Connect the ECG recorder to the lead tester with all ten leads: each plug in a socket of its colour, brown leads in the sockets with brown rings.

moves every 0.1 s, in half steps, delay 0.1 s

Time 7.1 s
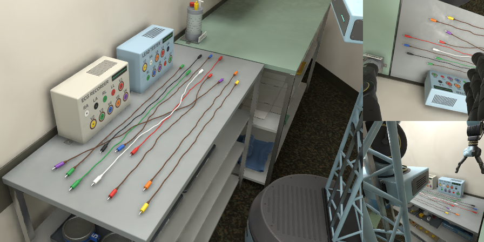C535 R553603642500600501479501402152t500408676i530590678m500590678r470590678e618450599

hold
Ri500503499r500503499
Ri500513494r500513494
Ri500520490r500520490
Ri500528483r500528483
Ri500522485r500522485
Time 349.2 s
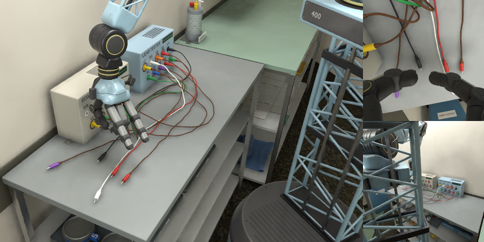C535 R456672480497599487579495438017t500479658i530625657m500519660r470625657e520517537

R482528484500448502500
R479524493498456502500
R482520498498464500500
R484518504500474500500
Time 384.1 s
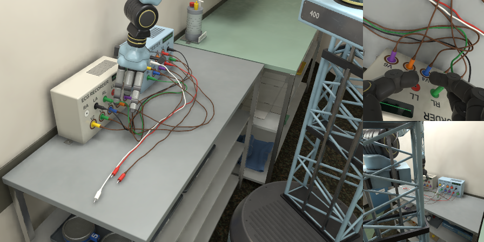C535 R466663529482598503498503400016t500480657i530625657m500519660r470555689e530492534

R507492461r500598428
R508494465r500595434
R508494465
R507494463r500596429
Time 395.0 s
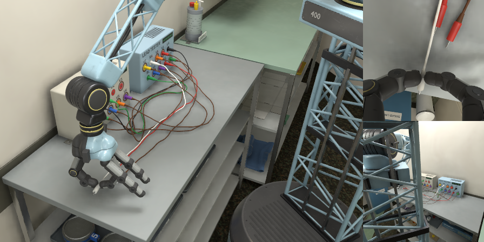C535 R455687439502599487598495483003t500485658i530626656m500511660r470626656e514545515

R499466542502548502500
R495464555502554502500
R492462566502558504500
R489462572504558503500
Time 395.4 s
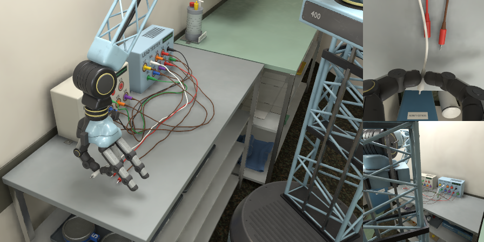C535 R454680448496599488587498450003t500485658i530626656m500511660r470626656e515530518

R487460576506558503500
R486460580506556503500
R486462582506556503500
R488466582506558503500
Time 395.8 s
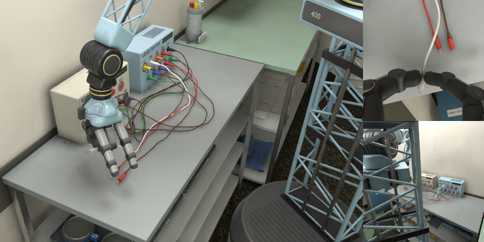C535 R452673462489599493563501423003t500485658i530626656m500511660r470626656e518519517

R491470576506558501500
R497476569508558501500
R502482562508558501500
R507488552508558499500
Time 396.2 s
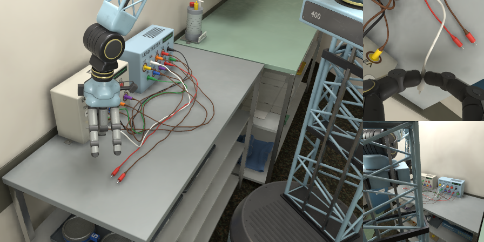C535 R450666479487599502526505404003t500485658i530626656m500511660r470626656e522509514

R509498541506554499500e507490475
R508506533506550499500
R509514525504544499500
R506516517504536499500
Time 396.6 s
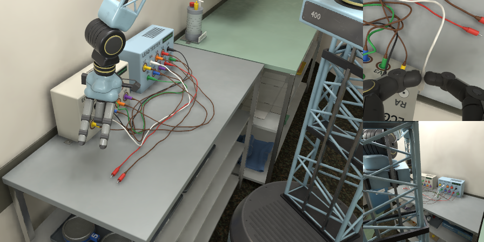C535 R452666489489599511483509402003t500485658i530626656m500511660r470626656e523506508

R500518512502524500500
R495520509502514500500
R497514506500508500500
hold
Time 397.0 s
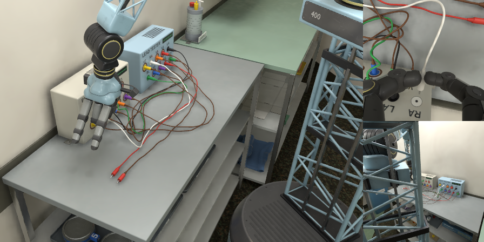C535 R452670491492599514468510406003t500485658i530626656m500511660r470626656e522510505

R500498500500500500500
hold
hold
hold
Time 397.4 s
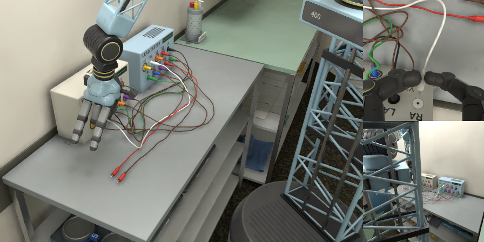C535 R452670491492599513467510406003t500485658i530626656m500511660r470626656e522510505

R485498506499498494500
R471496512497496488500
R468498516497498490500
R474500515
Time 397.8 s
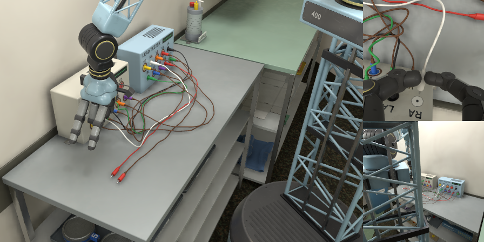C535 R448669493496599512469511405003t500485658i530626656m500511660r470626656e520514511

R481498508
R483500508
R483500508501500504500
R483498508501498508500
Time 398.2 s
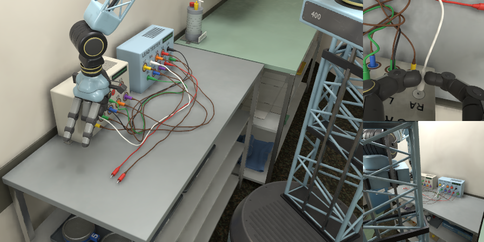C535 R444669495497599512469511405003t500485658i530626656m500511660r470626656e519516512

R487494506
hold
hold
R488496503502500504500
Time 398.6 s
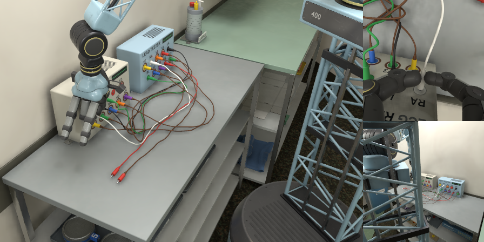C535 R443669495494599512470510405003t500485658i530626656m500511660r470626656e519515512

R483494506503500506500
R479494509503500506500
R477494511501500506500
hold
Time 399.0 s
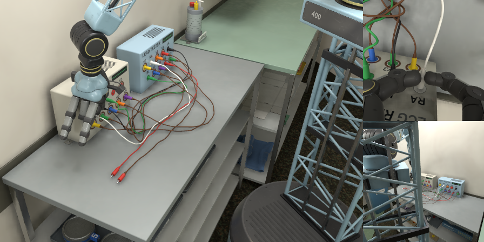C535 R441669496491599514469511405003t500484658i530626656m500511660r470626656e520515510

R487496506
hold
hold
R492496503t500506496m500491495
R496494501t500499500m500499500
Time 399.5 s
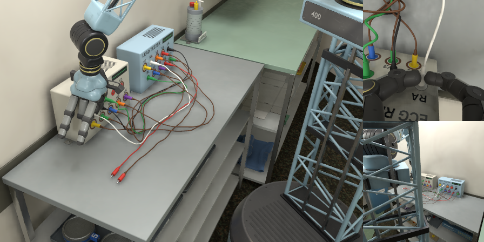C535 R441669496491599514469510406003t500484658i530626656m500511660r470626656e520515510

R498496500m500501500
R500498500t500499500
R507502495503498508500t500499500m500501500
R513506492506496515500t500498500m500501500
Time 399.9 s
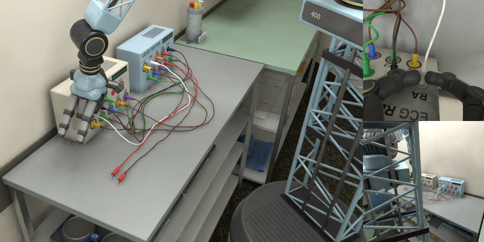C535 R440668497490598514469510405006t500483658i530626656m500512660r470626656e520514509

R517506490506496519500t500495500m500505500
R515506494506496517500t500496500i500500501m500506500r500499501
R510504499503498512500
Rt500500499i500499501m500502500
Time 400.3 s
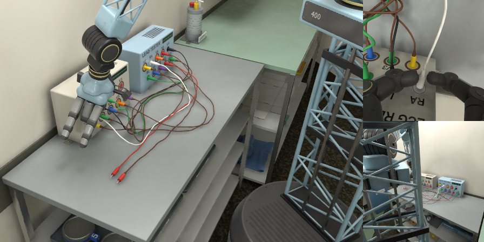C535 R443670495479596517470510405013t500480658i530626655m500516660r470626656e523510499

hold
Rt500501500
Rt500502501m500498500
Rt500505501m500495500
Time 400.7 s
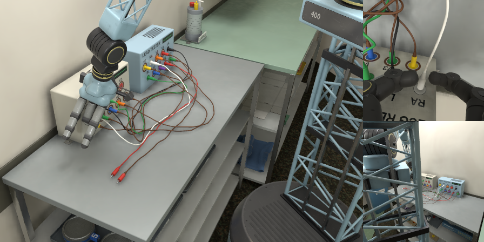C535 R443670495477596518470510405015t500480657i530625657m500518660r470625656e524509496

Rt500505500m500495500
Rt500505500m500495500
Rt500501500m500495500
Rt500502498i500499501m500494497r500499501
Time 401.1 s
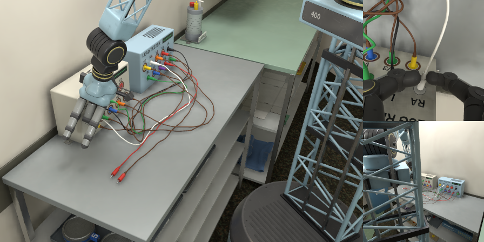C535 R443670495477596517470510405006t500484658i530625657m500514660r470625656e524509496

Rt500511492i500494505m500481487r500496504
Rt500519486i500493506m500470476r500492506
Rt500521485i500492506m500469475r500491507
Rt500523484i500492506m500467474r500492506
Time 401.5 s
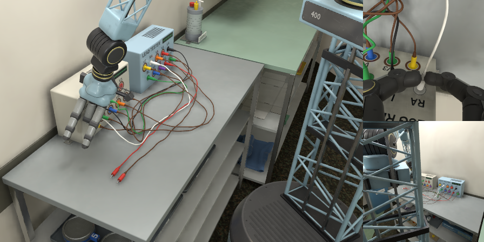C535 R443670495477596517470510405003t500485657i530619661m500511659r470619662e523509497

Ri500492506r500492506
Ri500492505m500466473r500492505
Ri500492505r500492505
R498498498t500523484i500492505r500492505
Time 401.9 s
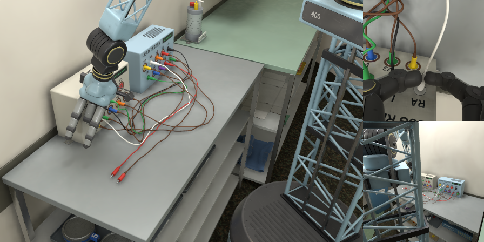C535 R443670495477596517470510405002t500486657i530610668m500511660r470609669e523509497

R496498499i500492505r500492505
R490496501i500492505m500465472r500492505
R486496502i500492504r500493503
R480496505
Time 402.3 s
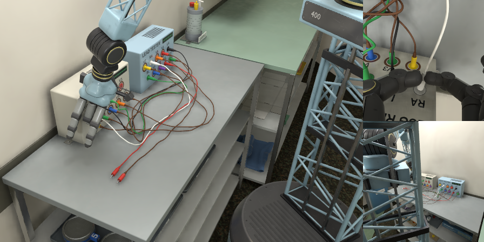C535 R443670495477596518470510405002t500486658i530601673m500511660r470601674e523510497

R479496507
R479494509i500497501r500498501
hold
hold
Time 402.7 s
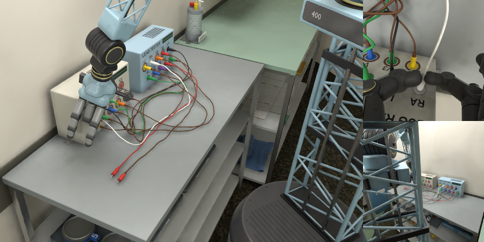C535 R442670495477596518470510405002t500486658i530595676m500511660r470596676e523510498

hold
R490496503i500501500
R494496501t500517488i500508496m500474480r500507496
R496496501t500504496i500517491m500492493r500519489
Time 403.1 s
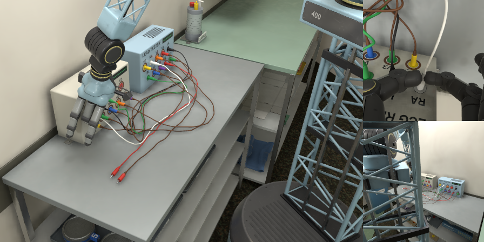C535 R442670496477596517470510405001t500486658i530595676m500511660r470595676e523510498

R498496498t500495500i500526484m500506499r500522487
R498494496t500493500i500519487m500509500r500517489
R500492498t500493500i500514489m500509501r500513490
R506488497i500505496m500505501r500509493
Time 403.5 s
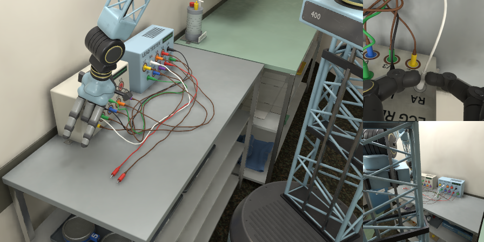C535 R442669495476596517470510405012t500481658i530619662m500516659r470617663e523509497

R510480499t500499500
R514472502i500503497m500499500
R518470512498500500500i500502498
R520476534494502501500
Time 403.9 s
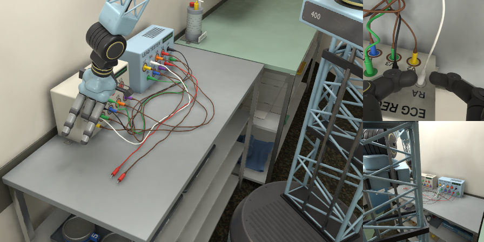C535 R444665495476596517470510405017t500479657i530624658m500519660r470625657e526504498

R523486558490502503500
R530492575483500506500
R534496576477498507500
R531498571478500505500
